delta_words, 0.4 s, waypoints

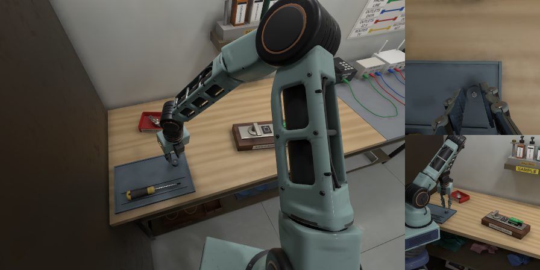R -116 669 433, -12 98 17, 85 1 53, 27. Base. Head 12 51. Camera 735, 0 78 63, 100 0 0

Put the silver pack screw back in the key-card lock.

R down 21 near 1 close 7 B500500500 E499500
